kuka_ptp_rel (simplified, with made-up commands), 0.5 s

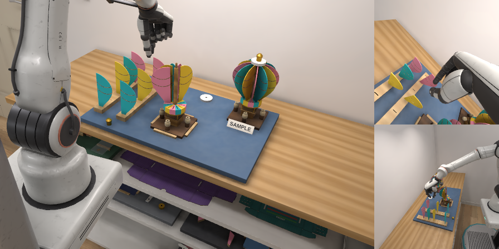R joints 1 13 105 -4 32 -18, 678 16 1092, -4 -3 -100, 100 8 -5, 2, tips 21 49 176, 22 84 178, 9 62 105, -14 57 94, -30 56 84. Torso joints 589. Base. Camera -405 -441 1613, 78 21 -59, 30 -95 5

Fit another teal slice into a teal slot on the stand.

PTP_REL {A1 -9.30, A2 1.87, A3 3.03, A4 -31.71, A5 -6.25, A6 51.74}
GRIP(2.7)
